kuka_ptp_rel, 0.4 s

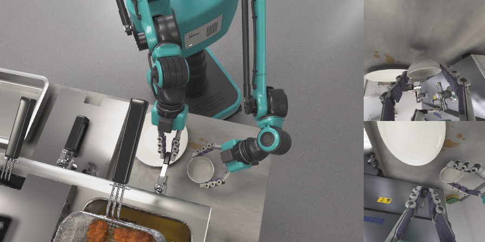R joints 16 11 135 -16 62 32, 515 -378 166, 38 -36 -85, 70 72 1, 17. L joints -27 65 125 47 83 -84, 588 -314 59, -23 -70 -67, 95 -30 0, 83. Torso joints 221. Camera 703 -396 911, -31 12 -94, 51 86 -6

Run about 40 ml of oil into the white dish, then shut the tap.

R: PTP_REL {A1 0.27, A2 -0.60, A3 -1.95, A4 0.76, A5 0.92, A6 -0.52}
R: GRIP(11.0)
L: PTP_REL {A1 -3.87, A2 7.33, A3 -5.36, A4 -0.12, A5 -2.21, A6 2.52}
L: GRIP(73.4)
